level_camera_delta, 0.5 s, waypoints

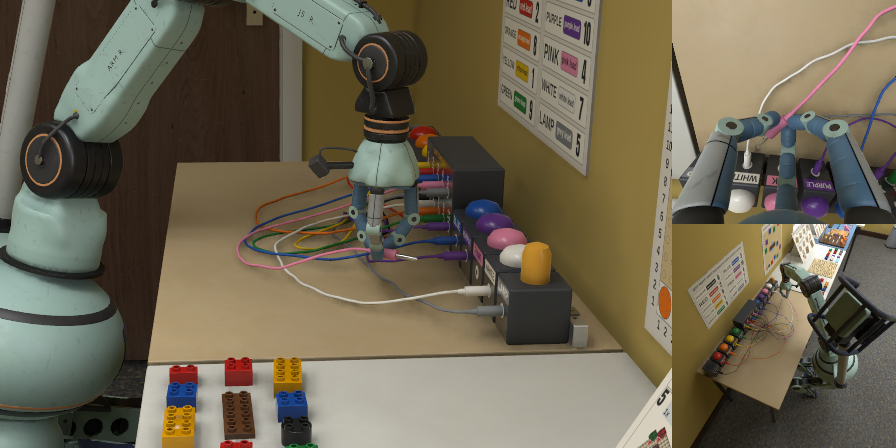R 66 471 1426, -3 100 0, 25 1 97, 7, tips 0 -14 146, 9 8 144, -4 8 142. Base. Camera 1292, 0 29 96, 100 -1 0

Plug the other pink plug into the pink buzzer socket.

R556521526501443500499t500521488i480485485m514485487 B500500500
